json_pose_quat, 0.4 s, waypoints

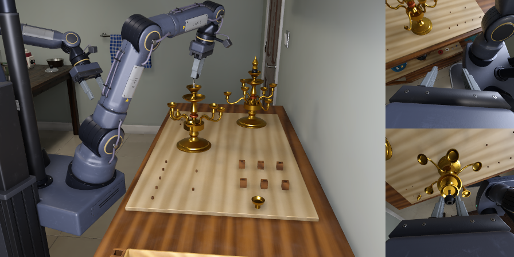R 406 -393 305, 2 26 -97, -100 6 -1, 27. L 290 -37 222, -13 -56 -82, -97 24 0, 60. Base. Camera -794 -830 581, 87 33 -36, 35 -94 0
{"right": {"position": [0.406, -0.393, 0.305], "rotation": [0.097, -0.681, 0.720, 0.088], "gripper": 0.027}, "left": {"position": [0.290, -0.037, 0.222], "rotation": [0.236, 0.588, -0.751, 0.187], "gripper": 0.060}, "base": [0.000, 0.000, 0.000]}

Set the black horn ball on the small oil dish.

{"right": {"position": [0.407, -0.388, 0.291], "gripper": 0.000}, "left": {"position": [0.290, -0.036, 0.222]}}
